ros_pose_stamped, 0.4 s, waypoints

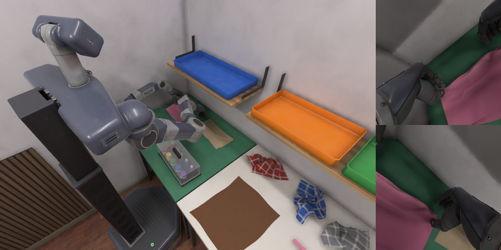R 628 10 23, 0 0 -100, 100 -6 0, 41, tips 15 19 124, 21 75 126, 4 75 125, -12 75 122, -27 77 109. L 647 210 48, 1 -1 -100, -97 23 -1, 0, tips 15 -31 123, 23 -44 124, 5 -45 124, -12 -47 122, -28 -49 109. Base. Camera -118 -653 915, 50 51 -69, 67 -74 -6
right_pose: {position: {x: 0.6282, y: 0.0103, z: 0.0231}, orientation: {x: -0.728, y: -0.685, z: -0.001, w: 0.000}}
right_gripper: {position: 0.0413}
right_thumb: {thumb_x: 0.0154, thumb_y: 0.0189, thumb_z: 0.1244}
right_index: {index_x: 0.0209, index_y: 0.0753, index_z: 0.1257}
right_middle: {middle_x: 0.0039, middle_y: 0.0751, middle_z: 0.1251}
right_ring: {ring_x: -0.0124, ring_y: 0.0753, ring_z: 0.1217}
right_little: {little_x: -0.0273, little_y: 0.0774, little_z: 0.1088}
left_pose: {position: {x: 0.6472, y: 0.2105, z: 0.0477}, orientation: {x: -0.621, y: 0.784, z: -0.006, w: 0.002}}
left_gripper: {position: 0.0000}
left_thumb: {thumb_x: 0.0153, thumb_y: -0.0305, thumb_z: 0.1232}
left_index: {index_x: 0.0232, index_y: -0.0441, index_z: 0.1235}
left_middle: {middle_x: 0.0051, middle_y: -0.0447, middle_z: 0.1239}
left_ring: {ring_x: -0.0123, ring_y: -0.0469, ring_z: 0.1215}
left_little: {little_x: -0.0277, little_y: -0.0493, little_z: 0.1093}
base: {forward: 0.0000, left: 0.0000, turn_left: 0.000}

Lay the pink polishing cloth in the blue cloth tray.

right_pose: {position: {x: 0.6281, y: 0.0102, z: 0.0229}, orientation: {x: -0.728, y: -0.685, z: -0.001, w: 0.000}}
right_gripper: {position: 0.0488}
right_thumb: {thumb_x: 0.0124, thumb_y: 0.0029, thumb_z: 0.1244}
right_index: {index_x: 0.0221, index_y: 0.0661, index_z: 0.1269}
right_middle: {middle_x: 0.0033, middle_y: 0.0658, middle_z: 0.1274}
right_ring: {ring_x: -0.0142, ring_y: 0.0656, ring_z: 0.1235}
right_little: {little_x: -0.0292, little_y: 0.0656, little_z: 0.1100}
left_pose: {position: {x: 0.6472, y: 0.2105, z: 0.0476}, orientation: {x: -0.621, y: 0.784, z: -0.006, w: 0.002}}
left_thumb: {thumb_x: 0.0172, thumb_y: -0.0472, thumb_z: 0.1181}
left_index: {index_x: 0.0196, index_y: -0.0358, index_z: 0.1194}
left_middle: {middle_x: 0.0051, middle_y: -0.0407, middle_z: 0.1215}
left_ring: {ring_x: -0.0122, ring_y: -0.0472, ring_z: 0.1215}
left_little: {little_x: -0.0275, little_y: -0.0500, little_z: 0.1093}
